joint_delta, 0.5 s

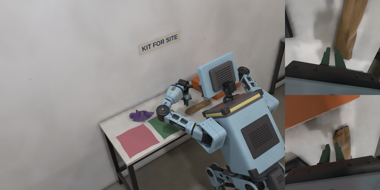R joints 141 31 -84 103 -74 93 -15, 503 -89 57, 0 12 -99, -100 2 0, 16. L joints 138 30 -80 100 -77 97 -20, 513 94 56, -1 -11 -99, -100 4 0, 16. Torso joints 218. Base. Camera -668 1016 1213, 75 -34 -56, -49 -86 -13

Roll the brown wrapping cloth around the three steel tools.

R516520515588524497572500 L524531505597533491571500 T496
